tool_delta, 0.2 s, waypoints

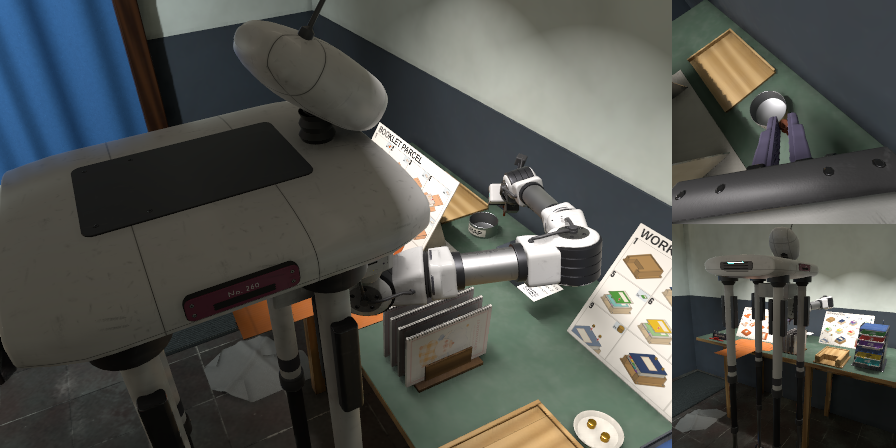R 411 854 1282, 10 70 70, 99 -2 -12, 11. Base. Camera 1808, -3 57 82, 100 6 0

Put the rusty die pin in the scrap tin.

R497482537515496487489 B500500500
